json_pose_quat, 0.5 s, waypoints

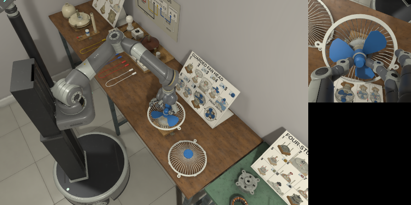R 569 -120 181, 0 0 -100, -58 82 0, 26, tips 0 -25 175, 30 95 176, 0 24 178, -30 94 176. Base. Camera 291 -921 1388, 15 58 -80, 97 -25 0
{"arm": {"position": [0.569, -0.120, 0.181], "rotation": [0.001, 0.304, -0.953, 0.002], "gripper": 0.026, "thumb": [0.000, -0.025, 0.175], "index": [0.030, 0.095, 0.176], "middle": [0.000, 0.024, 0.178], "ring": [-0.030, 0.094, 0.176]}, "base": [0.000, 0.000, 0.000]}

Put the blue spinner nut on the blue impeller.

{"arm": {"position": [0.570, -0.120, 0.182], "rotation": [0.001, 0.606, -0.796, 0.001], "gripper": 0.035, "thumb": [0.000, -0.030, 0.175], "index": [0.030, 0.102, 0.173], "middle": [0.000, 0.029, 0.178], "ring": [-0.030, 0.101, 0.172]}}
